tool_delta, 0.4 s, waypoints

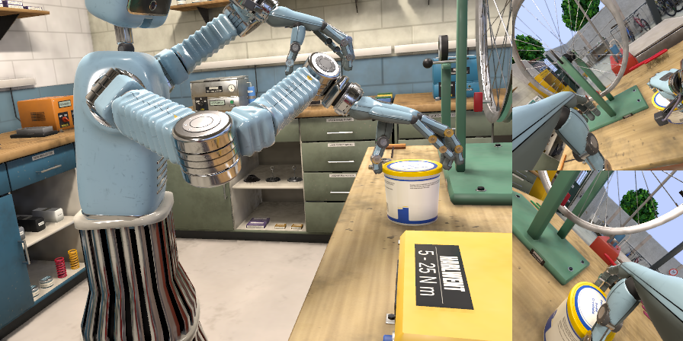R 278 221 897, 4 100 -5, 99 -5 -15, 107, tips 16 28 126, 25 151 127, 6 151 129, -12 169 119, -28 152 106. L 138 32 1109, 0 100 0, -100 0 -3, 108, tips 16 -23 126, 25 -155 127, 6 -155 127, -11 -156 122, -28 -156 103. Camera 331, -2 23 97, 100 9 0

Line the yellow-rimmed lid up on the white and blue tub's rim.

R500499503500499500501t500498500i501511495m500511497r500497501l500500500 L500500500
